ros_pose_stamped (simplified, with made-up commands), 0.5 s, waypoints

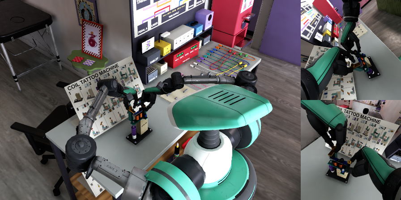R 464 -151 1061, 3 44 -90, 100 1 4, 3, tips 16 34 124, 16 59 126, 7 44 63, -10 43 56, -22 42 51. L 485 -75 1103, 0 -4 -100, -9 99 -4, 1, tips 5 -35 125, 26 -60 125, 7 -44 71, -9 -40 65, -21 -40 57. Base. Camera -223 566 1950, 51 -56 -65, -74 -67 0
right_pose: {position: {x: 0.4643, y: -0.1508, z: 1.0606}, orientation: {x: -0.681, y: -0.696, z: -0.172, w: 0.146}}
right_gripper: {position: 0.0028}
right_thumb: {thumb_x: 0.0155, thumb_y: 0.0341, thumb_z: 0.1244}
right_index: {index_x: 0.0156, index_y: 0.0593, index_z: 0.1258}
right_middle: {middle_x: 0.0069, middle_y: 0.0445, middle_z: 0.0633}
right_ring: {ring_x: -0.0101, ring_y: 0.0432, ring_z: 0.0557}
right_little: {little_x: -0.0220, little_y: 0.0421, little_z: 0.0511}
left_pose: {position: {x: 0.4850, y: -0.0745, z: 1.1034}, orientation: {x: 0.046, y: -0.999, z: 0.021, w: 0.000}}
left_gripper: {position: 0.0014}
left_thumb: {thumb_x: 0.0047, thumb_y: -0.0355, thumb_z: 0.1248}
left_index: {index_x: 0.0259, index_y: -0.0597, index_z: 0.1254}
left_middle: {middle_x: 0.0068, middle_y: -0.0441, middle_z: 0.0715}
left_ring: {ring_x: -0.0095, ring_y: -0.0405, ring_z: 0.0645}
left_little: {little_x: -0.0211, little_y: -0.0402, little_z: 0.0573}
base: {forward: 0.0000, left: 0.0000, turn_left: 0.000}

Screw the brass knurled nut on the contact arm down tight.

right_pose: {position: {x: 0.4643, y: -0.1505, z: 1.0605}, orientation: {x: -0.681, y: -0.696, z: -0.172, w: 0.146}}
right_gripper: {position: 0.0001}
right_thumb: {thumb_x: 0.0182, thumb_y: 0.0523, thumb_z: 0.1184}
right_index: {index_x: 0.0185, index_y: 0.0418, index_z: 0.1196}
right_middle: {middle_x: 0.0069, middle_y: 0.0440, middle_z: 0.0633}
right_ring: {ring_x: -0.0104, ring_y: 0.0426, ring_z: 0.0556}
right_little: {little_x: -0.0216, little_y: 0.0421, little_z: 0.0513}
left_pose: {position: {x: 0.4849, y: -0.0743, z: 1.1035}, orientation: {x: 0.046, y: -0.999, z: 0.021, w: 0.000}}
left_gripper: {position: 0.0000}
left_thumb: {thumb_x: 0.0165, thumb_y: -0.0420, thumb_z: 0.1233}
left_index: {index_x: 0.0163, index_y: -0.0530, index_z: 0.1240}
left_middle: {middle_x: 0.0067, middle_y: -0.0441, middle_z: 0.0707}
left_ring: {ring_x: -0.0095, ring_y: -0.0405, ring_z: 0.0647}
left_little: {little_x: -0.0217, little_y: -0.0403, little_z: 0.0564}
base: {forward: 0.0001, left: 0.0000, turn_left: 0.000}
